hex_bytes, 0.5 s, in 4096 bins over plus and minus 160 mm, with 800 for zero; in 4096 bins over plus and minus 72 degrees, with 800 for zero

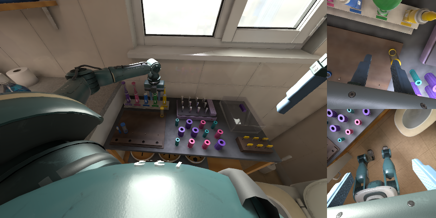R 267 137 105, 0 100 0, 85 0 -53, 110. L -52 459 525, 0 100 0, 100 0 -7, 37. Base. Head 32 47. Camera 605, 0 73 68, 100 0 0

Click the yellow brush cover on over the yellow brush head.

8008008008008008000006DD9F098A800800800A79800800800800800
